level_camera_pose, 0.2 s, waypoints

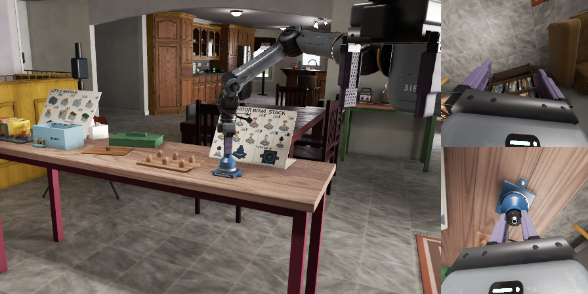R 40 381 1487, 0 100 0, 14 0 -99, 29. L 212 52 473, 0 100 0, 60 0 -80, 94. Base. Camera 487, 1 24 97, 100 -2 0
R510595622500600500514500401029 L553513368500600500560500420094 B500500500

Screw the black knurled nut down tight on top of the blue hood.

R510595622500600500512500401069
